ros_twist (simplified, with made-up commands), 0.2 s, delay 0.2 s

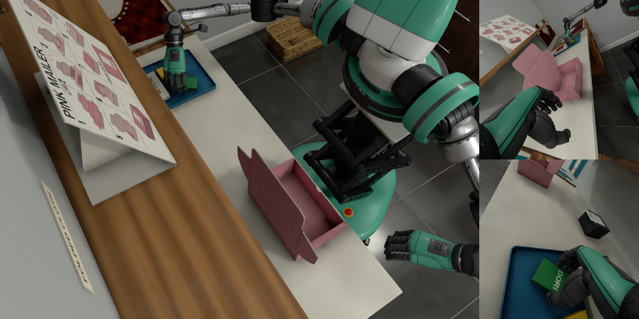R 536 -440 819, -4 4 -100, 52 85 1, 49, tips 15 10 125, 21 75 125, 4 74 126, -12 76 122, -27 70 109. L 372 432 968, 9 -15 -98, -48 86 -18, 47, tips 15 -16 124, 21 -78 125, 4 -78 125, -13 -78 121, -28 -81 109. Base. Camera 869 471 1884, -27 -43 -86, -85 52 1

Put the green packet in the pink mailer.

right_twist: {linear: {x: 0.000, y: 0.000, z: 0.000}, angular: {x: 0.00, y: 0.00, z: 0.00}}
right_gripper: {position: 0.032}
right_thumb: {thumb_x: 0.003, thumb_y: 0.017, thumb_z: -0.003}
right_index: {index_x: -0.002, index_y: -0.012, index_z: -0.002}
right_middle: {middle_x: 0.000, middle_y: -0.016, middle_z: 0.001}
right_ring: {ring_x: 0.000, ring_y: -0.005, ring_z: -0.002}
right_little: {little_x: 0.000, little_y: -0.006, little_z: 0.000}
left_twist: {linear: {x: 0.000, y: 0.000, z: 0.000}, angular: {x: 0.00, y: 0.00, z: 0.00}}
left_gripper: {position: 0.047}
left_thumb: {thumb_x: 0.000, thumb_y: 0.000, thumb_z: 0.000}
left_index: {index_x: 0.000, index_y: 0.000, index_z: 0.000}
left_middle: {middle_x: 0.000, middle_y: 0.000, middle_z: 0.000}
left_ring: {ring_x: 0.000, ring_y: 0.000, ring_z: 0.000}
left_little: {little_x: 0.000, little_y: 0.000, little_z: 0.000}
cmd_vel: {linear: {x: 0.000, y: 0.000}, angular: {z: 0.00}}
